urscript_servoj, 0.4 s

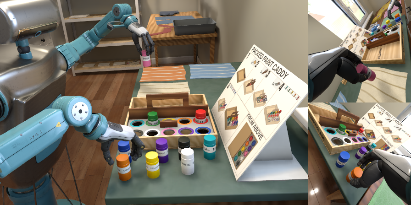R joints 101 66 -77 128 80 -62 34, 495 -184 68, -7 11 -99, 84 54 0, 50, tips 15 15 124, 21 79 125, 4 79 125. L joints 135 97 -84 118 111 -73 -12, 456 382 212, 20 -8 -98, -79 58 -20, 30, tips 15 -23 124, 21 -68 126, 4 -68 125. Torso joints 137. Base. Camera 719 -767 518, -19 89 -42, 98 17 -7
servoj([1.7687, 1.1550, -1.3425, 2.2389, 1.3886, -1.0810, 0.5984]) # right
rq_move(123) # right
set_thumb([0.015, 0.015, 0.124]) # right
set_index([0.021, 0.079, 0.125]) # right
set_middle([0.004, 0.079, 0.125]) # right
servoj([2.3574, 1.6853, -1.4606, 2.0515, 1.9359, -1.2683, -0.2047]) # left
rq_move(176) # left
set_thumb([0.015, -0.023, 0.124]) # left
set_index([0.021, -0.068, 0.126]) # left
set_middle([0.004, -0.068, 0.125]) # left
set_torso([0.137])
set_base([0.000, 0.000, 0.0000])

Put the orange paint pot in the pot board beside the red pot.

servoj([1.7633, 1.1556, -1.3443, 2.2397, 1.3825, -1.0769, 0.5987]) # right
rq_move(145) # right
set_thumb([0.015, 0.020, 0.124]) # right
set_index([0.021, 0.074, 0.125]) # right
set_middle([0.004, 0.074, 0.125]) # right
rq_move(216) # left
set_thumb([0.016, -0.040, 0.120]) # left
set_index([0.021, -0.057, 0.122]) # left
set_middle([0.005, -0.064, 0.124]) # left
